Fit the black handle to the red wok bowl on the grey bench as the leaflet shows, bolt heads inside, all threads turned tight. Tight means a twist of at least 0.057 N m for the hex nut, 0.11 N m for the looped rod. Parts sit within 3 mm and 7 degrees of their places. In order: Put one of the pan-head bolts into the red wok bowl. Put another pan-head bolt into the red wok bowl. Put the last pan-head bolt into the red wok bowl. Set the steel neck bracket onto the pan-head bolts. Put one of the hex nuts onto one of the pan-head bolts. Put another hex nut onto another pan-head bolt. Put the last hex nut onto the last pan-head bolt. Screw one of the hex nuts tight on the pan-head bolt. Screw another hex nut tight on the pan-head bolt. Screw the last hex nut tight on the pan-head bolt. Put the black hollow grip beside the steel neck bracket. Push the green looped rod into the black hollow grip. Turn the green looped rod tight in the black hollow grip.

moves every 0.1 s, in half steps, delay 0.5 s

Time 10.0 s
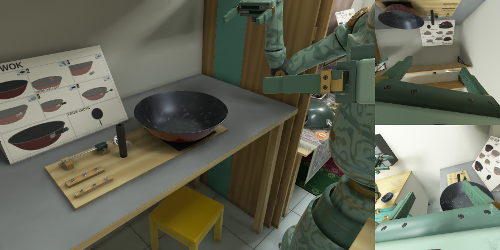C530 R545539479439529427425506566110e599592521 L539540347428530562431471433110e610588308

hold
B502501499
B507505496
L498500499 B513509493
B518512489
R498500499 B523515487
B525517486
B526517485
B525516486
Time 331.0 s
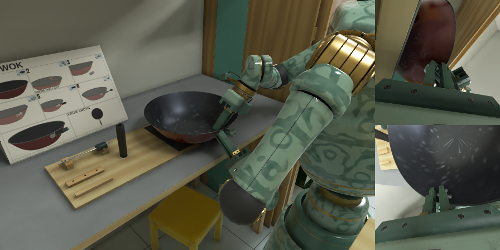C530 R527612437449585486551542575009e589592502 L528614434445444562508422437012e530600351

L501498498473474529500
L501500498490492511510
L501500498499498502505
L500498500500500500500
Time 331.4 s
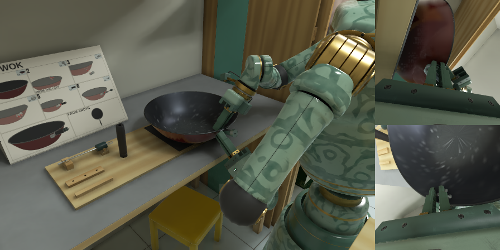C530 R527612437449585486551542575009e589592502 L528614434444444562515420442007e531600350

L502498501
hold
hold
hold
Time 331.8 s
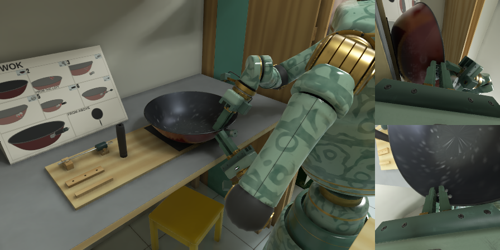C530 R527612437449585486551542575009e589592502 L528613434445444562548418469017e533600347

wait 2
L500500500517518480500
L499502502538538459500
L501502503544544451500
L501502503539540455500e480496521
L501502503526526473500
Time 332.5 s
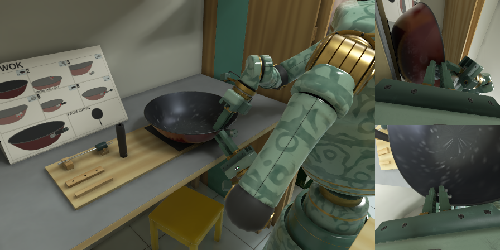C530 R527612437449585486551542575009e589592502 L528613434445444562548418469012e533600347

L499500502506506492488
L501498498484482518500
L502496496465464540500
L502496496457458547500
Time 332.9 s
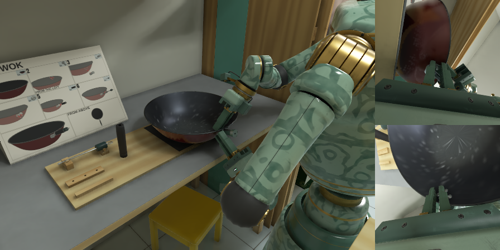C530 R527612437449585486551542575009e589592502 L528614434445445562518419444012e531600350

L502496496458458546500
L501498498473474529500
L501500498494494508510
L500502500516516482504
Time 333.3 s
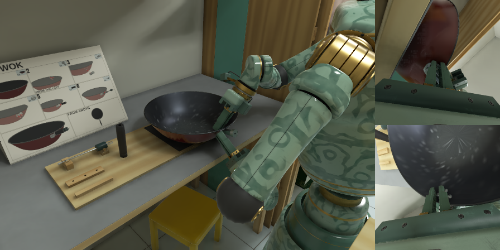C530 R527612437449585486551542575009e588592502 L528614434444445562510422439008e530600351

L501500503537536460500e481496519
L501500503543544453500
L501502503540542453500
L501502503527526471500
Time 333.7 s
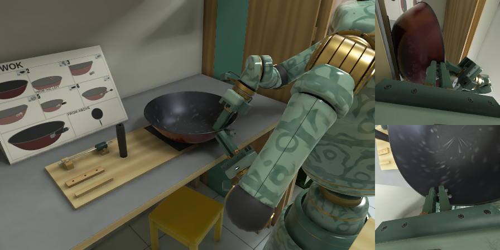C530 R527612437449585486551542575009e589593502 L528613434445445562546417467008e533601347

L500500500505506494488
L499498497483482520500
L499496497466464539500
L501496498457456547500e515504485
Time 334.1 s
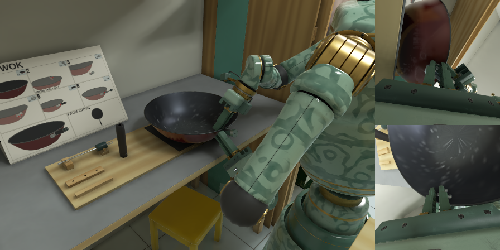C530 R527612437449585486551542575009e588593502 L528614434445444562525418448012e530600350

L501496498458458546500
L501498498473474529500
L501500498495494506510
L500500500517516480505
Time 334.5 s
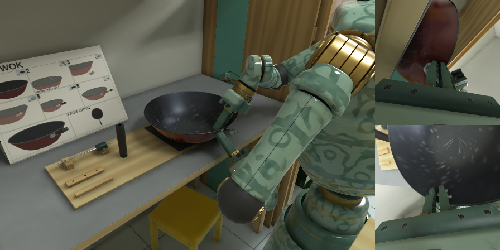C530 R527612437449585486551543575009e588593502 L528614434445444562510422439007e530600350

L499500502536534462500
L501502503543544453500
L501502503540542453500
L501502503527526471500
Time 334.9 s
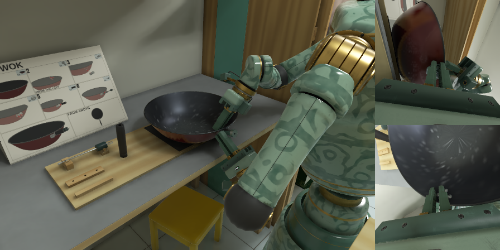C530 R527612437449585486551543575009e588593502 L528613434445445562547418469007e533600347

L500500500508506493488
L501498498484484518500e502498496
L502496496463464540500
L502496496456456549500
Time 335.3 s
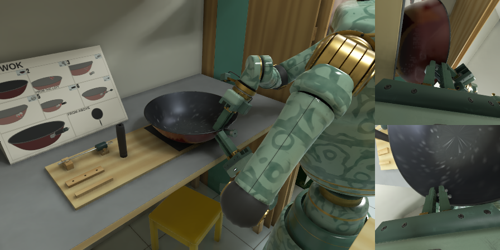C530 R527612437449585486551542575009e588593502 L528614434445444562519419444012e531600350

L502496496460458547500
L501498498473474529500
L501500498494494508510
L500502500516516482504
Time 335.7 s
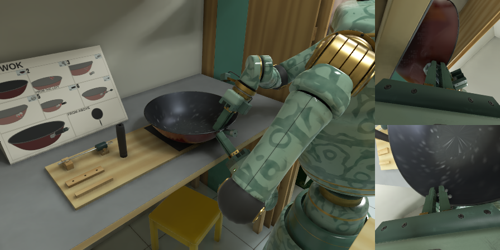C530 R527612437449585486551542575009e589592502 L528614434445444562509422438008e530600351

L499502502535534460500
L501500503544544451500e477494522
L501502503542542454500
L501502503526526473500
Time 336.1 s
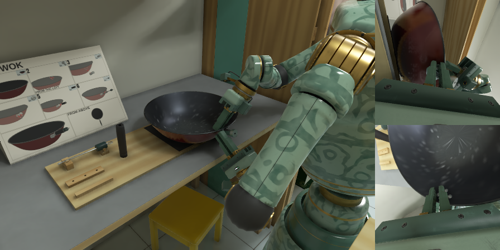C530 R527612437449585486551543575009e589592502 L528613434445444562546418467008e533600347

L500500500505506494488
L501498498484482518500
L501496498464464538500
L501496498457456547500
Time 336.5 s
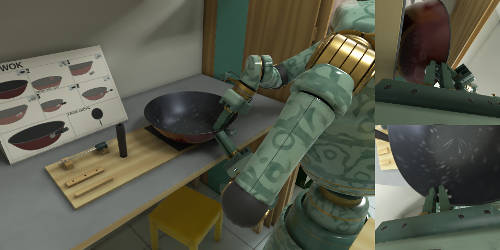C530 R527612437449585486551542575009e589592502 L528614434445444562519419444012e531600350

L501496498460458547500
L501498498473474529500
L500498500492494507510
L500500500516516482505e485496510
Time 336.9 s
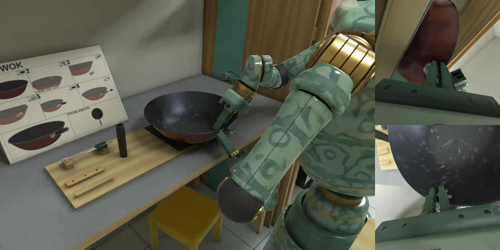C530 R527612437449585486551542575009e589592502 L528614434445444562510422438007e530600351

L499502502537534460500
L501502503544544451500
L501502503540542453500
L499502502524526472500
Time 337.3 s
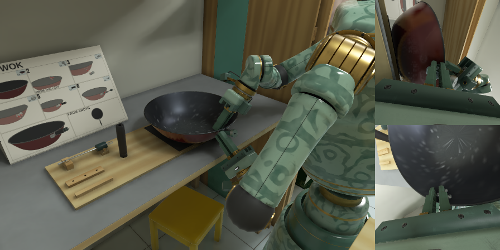C530 R527612437449585486551542575009e589592502 L528613434445444562547418468007e534601347

L500500500505506494488
L501498498484482518500
L501496498466464539500
L502496496459458548500
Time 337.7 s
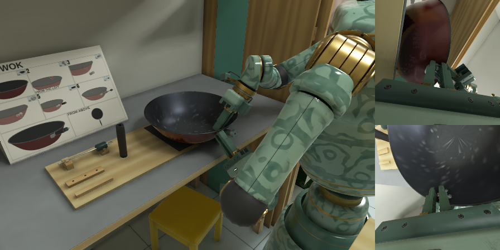C530 R527612437449585486551542575009e589592502 L528614434445444562518419444012e530600350

L502496496460460547500
L501498498473474529500
L501500498494492508510
L500502500516516482504e487496511
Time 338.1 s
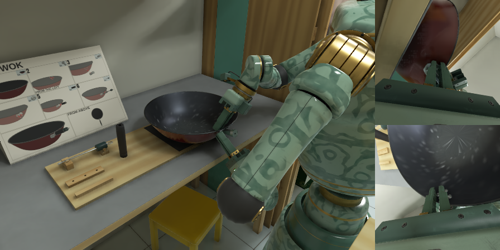C530 R527612437449585486551542575009e589592502 L528614434445445562510422439008e530600351

L499502502534536461500
L501500503543544453500
L501502503540542453500
L501502503525526470500
